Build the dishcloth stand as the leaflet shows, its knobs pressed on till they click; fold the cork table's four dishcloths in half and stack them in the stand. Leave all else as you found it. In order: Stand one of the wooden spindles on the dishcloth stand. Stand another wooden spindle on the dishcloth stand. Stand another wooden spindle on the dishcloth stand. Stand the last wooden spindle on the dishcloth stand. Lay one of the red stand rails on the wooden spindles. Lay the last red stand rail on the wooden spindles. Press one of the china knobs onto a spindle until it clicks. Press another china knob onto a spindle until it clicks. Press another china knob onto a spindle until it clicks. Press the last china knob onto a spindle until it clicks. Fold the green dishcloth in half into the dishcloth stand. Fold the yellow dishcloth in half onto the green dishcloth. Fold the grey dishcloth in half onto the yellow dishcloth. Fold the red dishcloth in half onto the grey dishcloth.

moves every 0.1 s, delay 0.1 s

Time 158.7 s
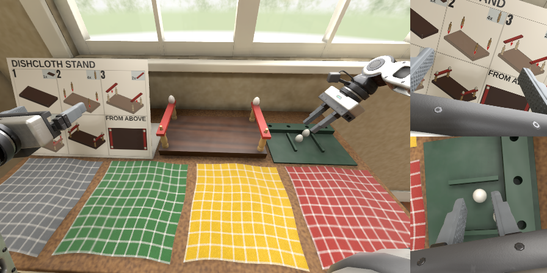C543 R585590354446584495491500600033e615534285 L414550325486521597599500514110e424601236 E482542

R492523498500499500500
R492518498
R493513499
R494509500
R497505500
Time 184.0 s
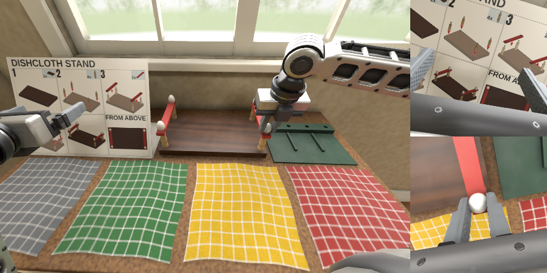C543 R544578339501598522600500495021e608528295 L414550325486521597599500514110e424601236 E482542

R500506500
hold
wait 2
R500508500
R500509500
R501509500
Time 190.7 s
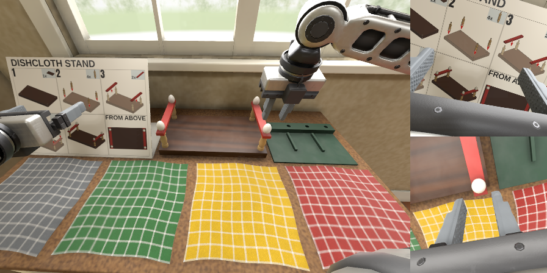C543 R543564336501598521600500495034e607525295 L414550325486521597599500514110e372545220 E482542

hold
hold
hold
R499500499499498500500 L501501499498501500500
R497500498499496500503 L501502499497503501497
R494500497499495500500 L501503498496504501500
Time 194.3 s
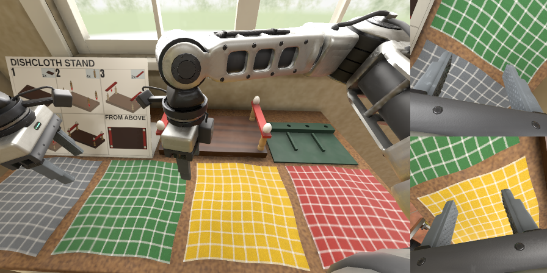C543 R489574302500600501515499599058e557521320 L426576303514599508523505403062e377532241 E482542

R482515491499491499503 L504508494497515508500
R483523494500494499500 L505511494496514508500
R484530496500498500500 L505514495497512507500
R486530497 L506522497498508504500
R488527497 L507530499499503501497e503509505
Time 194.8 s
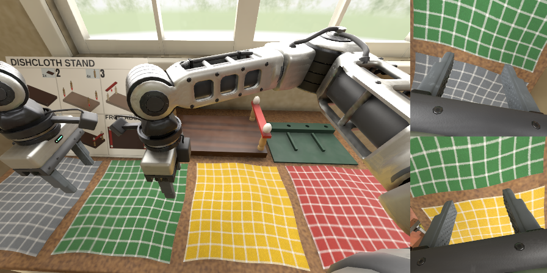C543 R479586298501600500504500600061e546528321 L428583300500600500497500400062e380534247 E482542

R490523498 L507530499500501500497
R491519499 L506525499
R493514499 L505519500
R496509499 L503513500
R498504500 L501507500
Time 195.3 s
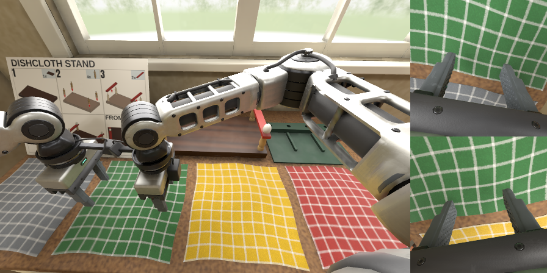C543 R474597297501600500504500600061e542533321 L432597300500600500495500400059e381539249 E482542

hold
L500500500
hold
R500501499 L500500500
R500503499 L500502500
R500505498 L500505500
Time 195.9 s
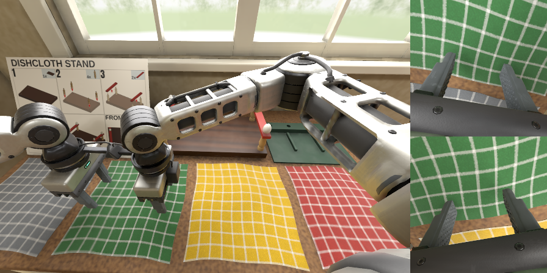C543 R474598297500600500504500600061e541534321 L432598300500600500495500400059e381539249 E482542

R500507498 L500507500
R500508499e499501500 L500507500
R500507500 L500507500
R500506501 L500506500
R500505500 L500504500
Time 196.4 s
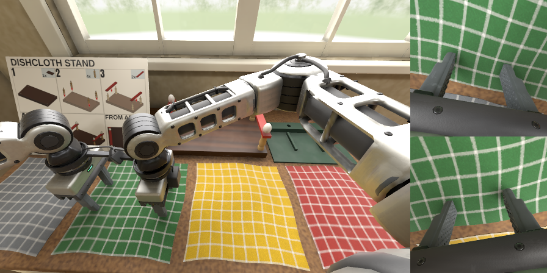C543 R474602297500600500504500600061e541535320 L432602300500600500495500400059e381541249 E482542

R500503500 L500504500
R500502500 L500503500
R500502500 L500502500
R500502500
R500501500500500500497
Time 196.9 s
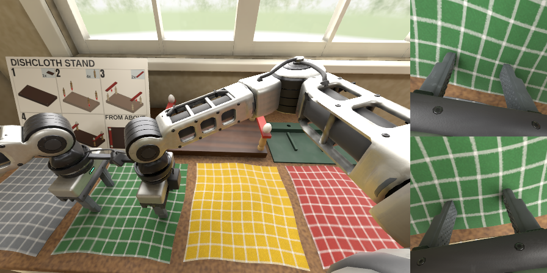C543 R474603297500600500504500600061e541535321 L432603300500600500495500400059e381542249 E482542

hold
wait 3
L500501500
R500502500500500500493 L500501500500500500492
hold
hold
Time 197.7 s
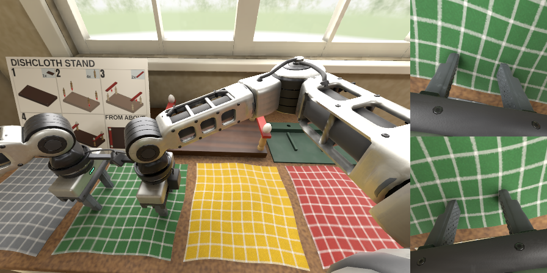C543 R474603297500600500504500600052e541535321 L432603300500600500495500400051e381542249 E482542

L500501500500500500503
R500502501500500500494 L500501500500500500495
hold
hold
hold
R501502500500500500493 L500501500500500500493
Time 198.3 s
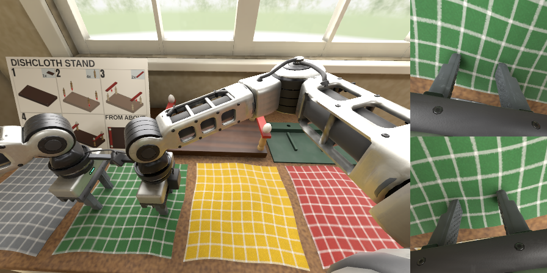C543 R474603297500600500504500600046e541536321 L432603300500600500495500400047e381542249 E482542

hold
hold
R500502500500500500494 L500501500499499500494
hold
L500501500500500500500
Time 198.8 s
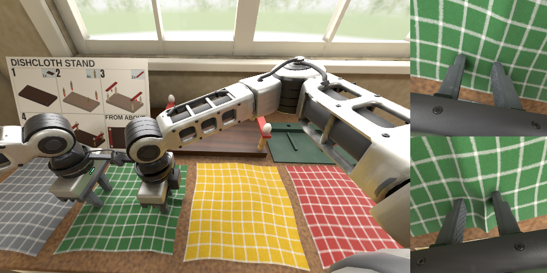C543 R474603297500600500504500600034e541536321 L432603300500600500496500400034e381542249 E482542

R501502501500500499494 L500501500500500500494
hold
hold
R500502500500500500493 L500501500500500500494
hold
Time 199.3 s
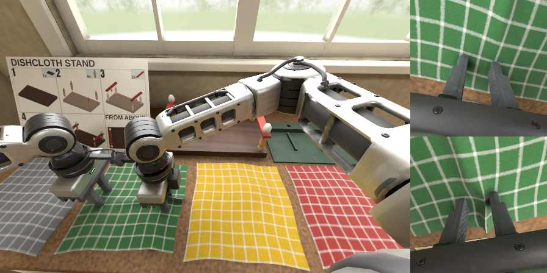C543 R474603297500600500504500600022e541536321 L432603300500600500496500400023e381542249 E482542

hold
R501502500500500500494 L500501500500500500493
hold
hold
R501502501500500500495 L499501500500500500496
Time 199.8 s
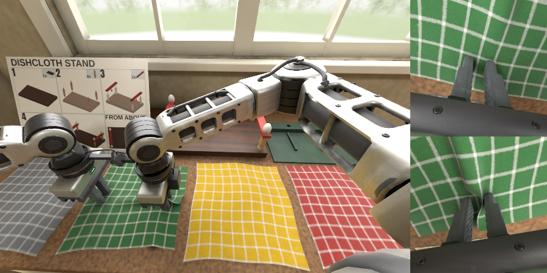C543 R474603297500600500504500600016e541536321 L432603300500600500496500400016e381542249 E482542

hold
hold
R501502501500500499494 L500501500499500500494
R501502501500500499494 L500501500499500500494
hold
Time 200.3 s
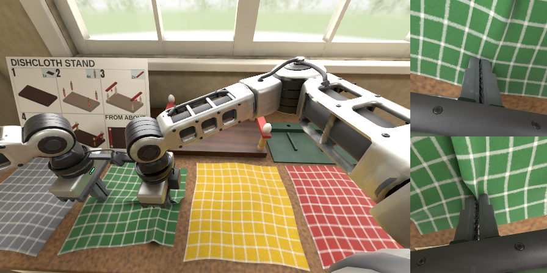C543 R474603297500600500504500600004e541536321 L432603300500600500496500400002e381542249 E482542

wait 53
L500498500
L500494500500500500528
L500492501
L500492501500500500540
L500495500500500500530
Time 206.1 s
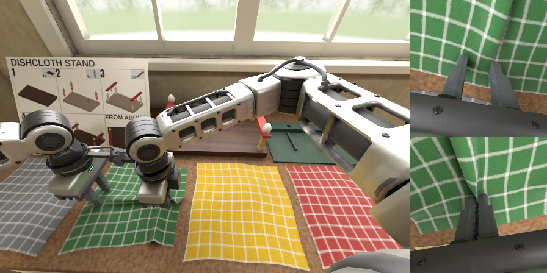C543 R474603297500600500504500600003e541536321 L432601300500600499496499400045e381540249 E482542

L500499500
hold
hold
hold
L500504500
L500508501
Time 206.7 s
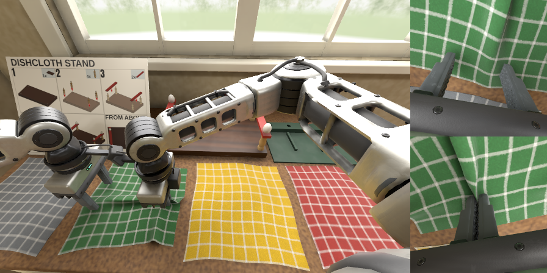C543 R474603297500600500504500600003e541536321 L432600300500600500496500400060e381541249 E482542

L500508501
L500506500
L500504500
L500503500
L500503500
hold
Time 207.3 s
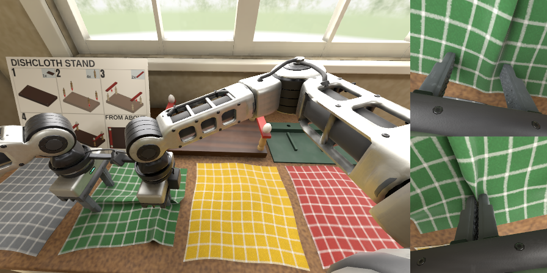C543 R474603297500600500504500600003e541536321 L432603300500600500496500400060e381542249 E482542

hold
L500503500500500500490
L500503500500500500490
L500503500499500500504
hold
L500503500500500499490
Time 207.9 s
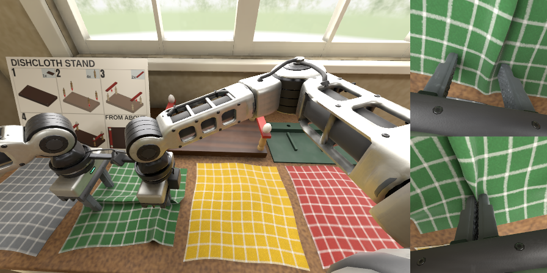C543 R474603297500600500504500600003e541536321 L432603300500600500496500400054e381542249 E482542

L500503500500500499490
L500503500500500500490
L500503500500500500504
hold
L500503499499500500494
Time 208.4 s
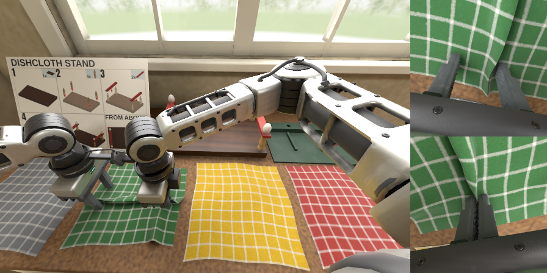C543 R474603297500600500504500600003e541536321 L432603300500600501496501400048e381542249 E482542

hold
hold
hold
hold
L500503499500500500490
L500503499500500500490
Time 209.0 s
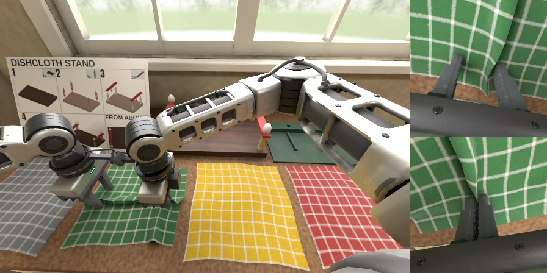C543 R474603297500600500504500600003e541536321 L432603300500600500496500400033e381542249 E482542

L500503500499500500503
hold
hold
hold
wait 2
L500503499500500500492
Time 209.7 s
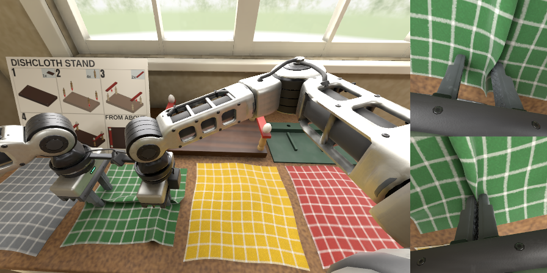C543 R474603297500600500504500600003e541536321 L432603300500600500496500400035e381542249 E482542

hold
hold
hold
L500503500499500499494
Le500498500
L499503500500500500500
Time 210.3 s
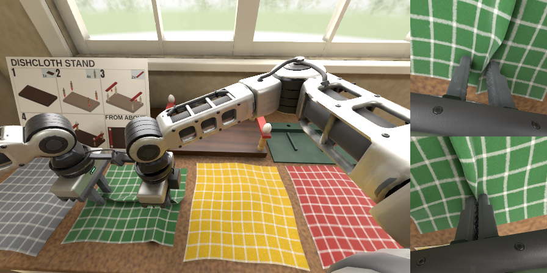C543 R474603297500600500504500600003e541536321 L432603300500600500496500400023e381542249 E482542

R500502500500500500495
hold
L499503500499500500494
hold
L500503500500500500500
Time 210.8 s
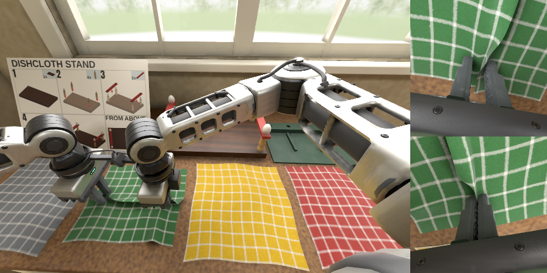C543 R474604297500600500504500600002e541536321 L432604300500600500496500400017e381542249 E482542

L500503500500500500494
hold
L499503500500500500494
L499503500500500500494
hold
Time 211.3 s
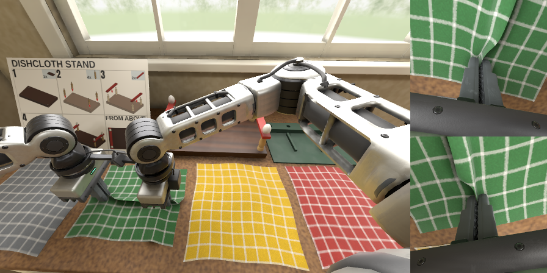C543 R474604297500600500504500600002e541536321 L432604300500600500496500400003e381542249 E482542

hold
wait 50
R500498500 L499499500
R500494501 L499495500
R500488501 L500488500500500500495
R500483501 L500483500
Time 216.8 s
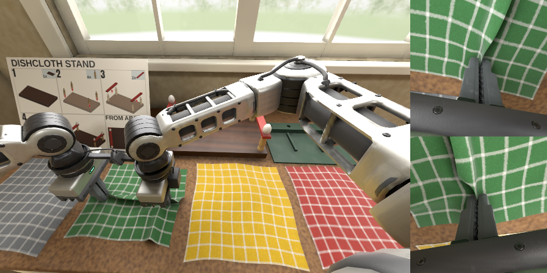C543 R474601297500600500504500600002e541534321 L432601300500600500496500400002e381541249 E482542

R500478501 L500478500
R500475501 L500475500
R500474501 L500473500
R500474501 L500474500
R500474501 L500474501
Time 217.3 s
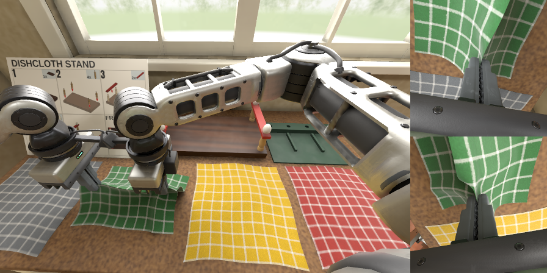C543 R474589297500600500504500600002e542529321 L432589300500600500496500400002e381536249 E482542

R501474501 L500474501
R500473501e500493499 L500473500e501485501
R500473502e500483497 L500473500
R500474501 L500474501
R500474501 L500475500
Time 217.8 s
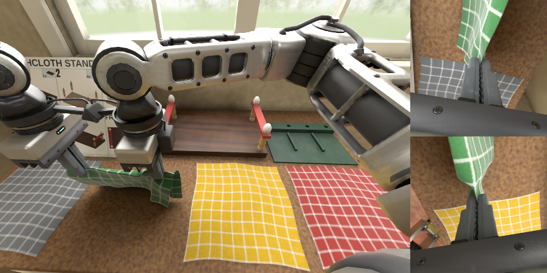C543 R474572298500600500504500600002e543519319 L432572300500600500496500400002e381528250 E482542

R500478501 L500477500
R499482501 L500482501
R500486501 L500486501
R500490501 L500491500
R500495501 L500495500
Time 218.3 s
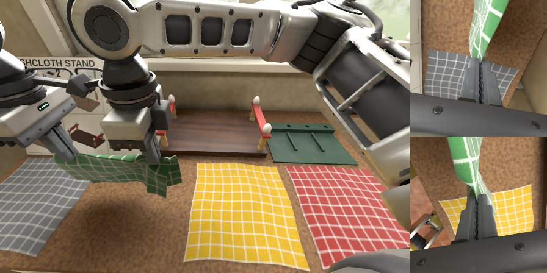C543 R474562299500600500504500600002e543515318 L432563300500600500496500400002e382524250 E482542

hold
L500500500
hold
hold
hold
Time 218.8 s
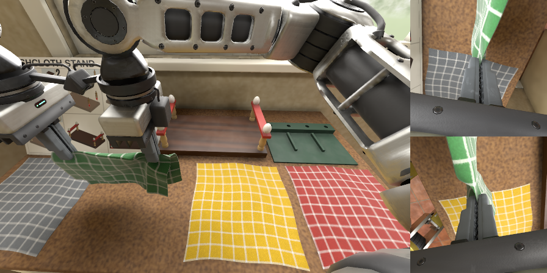C543 R474562299500600500504500600002e543515318 L432562300500600500496500400002e382524251 E482542

hold
hold
hold
hold
hold
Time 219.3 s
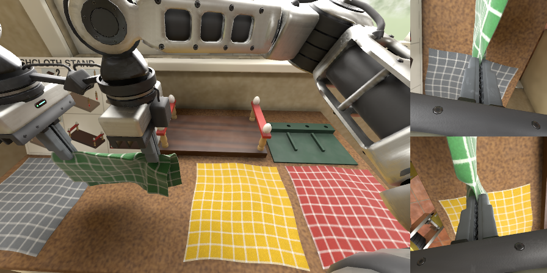C543 R474562299500600500504500600002e543515318 L432562300500600500496500400002e382524251 E482542

hold
hold
hold
hold
hold
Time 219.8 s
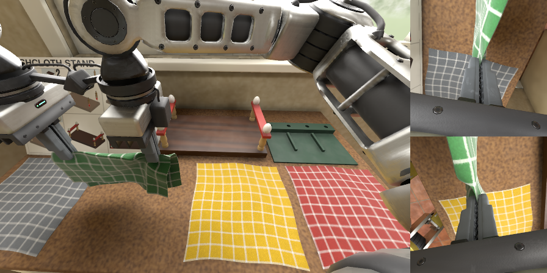C543 R474562299500600500504500600002e543515318 L432562300500600500496500400002e382524250 E482542

hold
hold
hold
hold
hold
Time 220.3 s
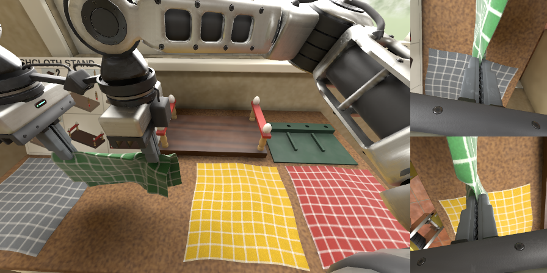C543 R474562299500600500504500600002e543515318 L432562300500600500496500400002e382524250 E482542

hold
R505500501501500500500 L505500501501500500500
R512499503503500500500 L511499503502500500500
R519499505504500500500 L518499505504500500500
R524498506505500499500 L524498506505500500500
R530498507506500499500 L530498507506500500500e512493515
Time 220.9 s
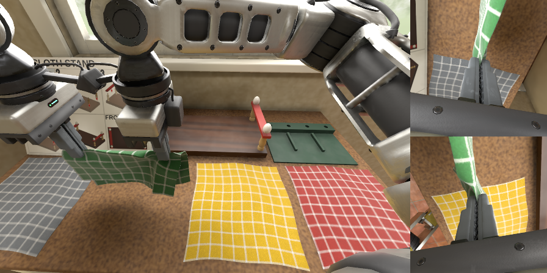C543 R482562301500600505504494600002e550514319 L439562302500600505496505400002e385523255 E482542

R535497508507500500500 L535497509507500499500
R538497509507500500500e538496495 L537497510507500499500
R538497510507500499500e537496493 L537497509508500499500
R537497510507500499500e536499491 L537498509508500500500
R537497509507500499500e537501489 L537498510508500500500
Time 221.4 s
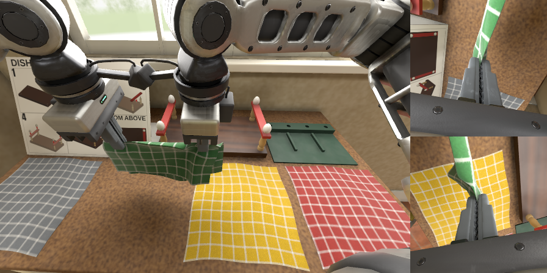C543 R502560306501598519504481598002e570513316 L459560307501598519496519402002e395519265 E482542

R538497509507501499500 L537497510507500499500
R537497510508501499500 L536496510508500499500
R534498512508500499500 L533497512509500499500
R530498514508500499500 L529498515509500499500
R523498520510500499500 L521499521510500499500
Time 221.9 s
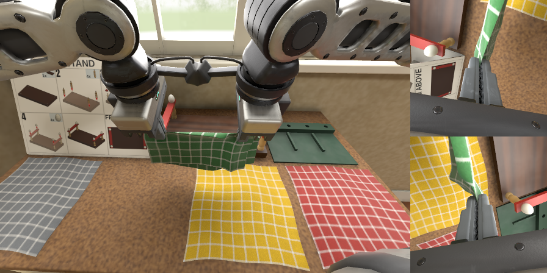C543 R521559312502594533504467594002e590516307 L478559314502594534496534406002e409516275 E482542

R516499526511500499500 L513500527511500500500
R509500531512500499500 L507501531512501500500
R504501534513500499500 L503501534513500499500e503501502
R502501536514500499500 L501500536513500499500
R501500537513500500500 L500500537513500500500
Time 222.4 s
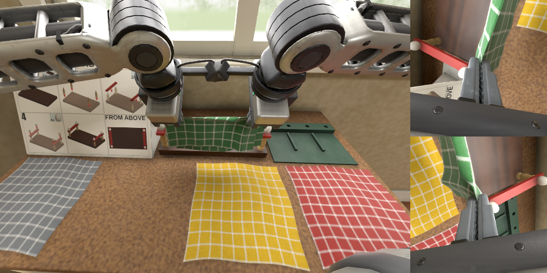C543 R526559329503584554503446584002e596520305 L483559331503584554496554416002e413517277 E482542

R502501537511500500500 L501502537511500500500
R502502537509500500500e502504499 L501502537509500499500
R501502538507500500500e501502500 L500502537507500499500
R501502538505500500500 L500503538505500500500
R501503538504500500500 L500504539504500500500
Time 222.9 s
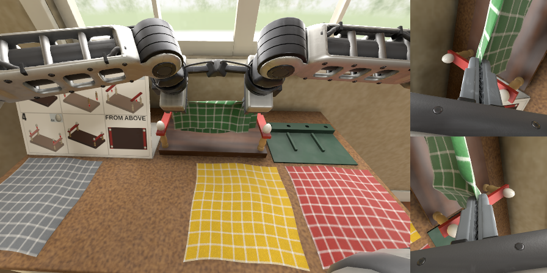C543 R527560348503576565503435576002e597523304 L484560350503576565497565424002e417521280 E482542

R501503539503500500500 L501504539503500500500
R501504539503500500500 L500503538503500500500
R501504538503500500500 L500503537503500500500
R501503533503500500500 L500503533
R500502528 L500502527502500500500
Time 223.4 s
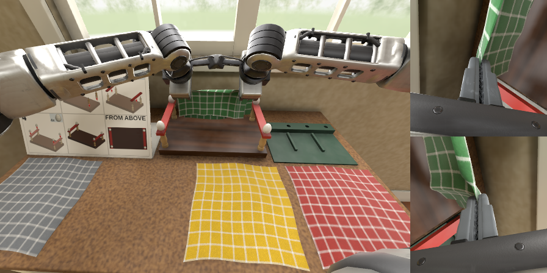C543 R528562370504572569503431572002e594525307 L485562372504572569497569428002e430526284 E482542

R500501521502500500500 L500502520502500500500
R500501514e497499502 L499502514502499500500
R500501507e500498500 L499501508
Re500499500
hold
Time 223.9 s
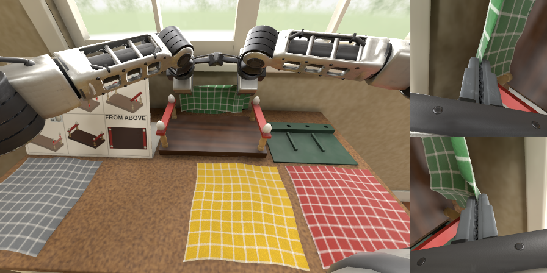C543 R528562377503571571503429571002e592525308 L485563379503571571497571429002e435527286 E482542

R500500500
hold
hold
hold
hold
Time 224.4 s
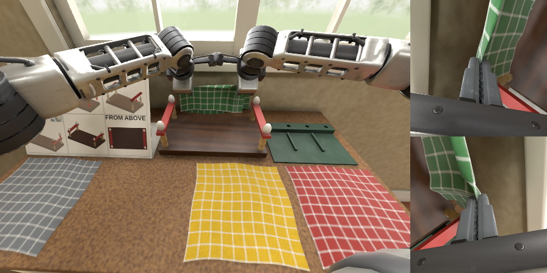C543 R528562377504571570503429571002e592525308 L485563378503571571497571429002e435527286 E482542

R500503500 L499502500
R500506499 L500505499
R500509499 L500509499
R500511498 L500512498e498502500
R500515494 L499515495
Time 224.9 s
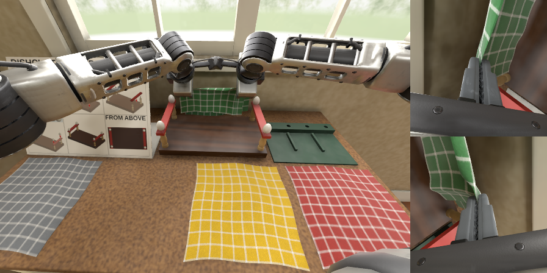C543 R528566376504571570503429571002e592527309 L485566378503571571497571429002e435528286 E482542

R500517491 L499516491
R500516489 L499517489
R500515488 L499515488
R500514487 L499514486
R500514486 L499514485
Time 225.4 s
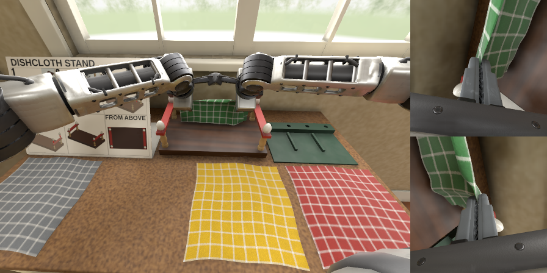C543 R528574370503571571503429571002e594530308 L484575372503571571497571429002e429532285 E482542

R500514485500500500500 L499514485
R500513485 L499513485
R499513485e502502499 L499513485
R499512485e502501499 L499513485
R500512484 L499513485
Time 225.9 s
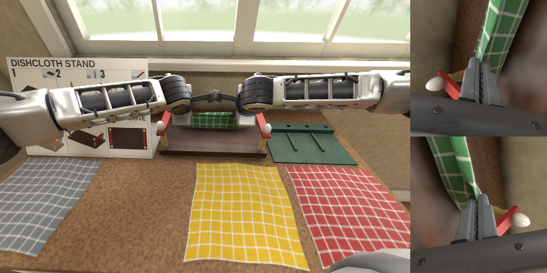C543 R527582362503571571503429571002e595533307 L484582363503571571497571429002e424535283 E482542

R500513484 L499513485
R500513485 L499512485
R500512484 L499512484
R499511484 L499511484
R499511484 L499511484e495502498
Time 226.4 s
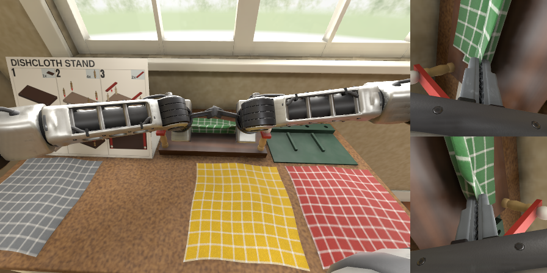C543 R527588353503571571503429571002e596536306 L484589355503571571497571429002e419538282 E482542

R500510486 L499510485
R500508488 L499508488
R500505491 L499506491
R500504493 L499504494
hold
